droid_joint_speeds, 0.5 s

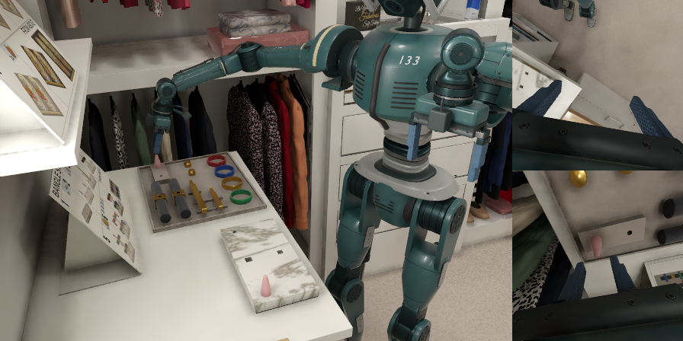R joints 49 81 -64 60 93 -58 -3, 421 -686 100, 28 -10 -95, 35 94 0, 40. L joints 117 71 -90 131 -66 103 -117, 308 267 335, 0 0 -100, 0 100 0, 110. Torso joints 508. Base. Camera 1034 617 710, -56 -69 -46, -77 64 -4

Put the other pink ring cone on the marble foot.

[-0.09, -0.08, -0.02, -0.09, 0.04, 0.12, -0.04, 0.64, 0.00, 0.00, 0.00, 0.00, 0.00, 0.00, 0.00, 0.00, 0.000, 0.000, 0.000, 0.000]
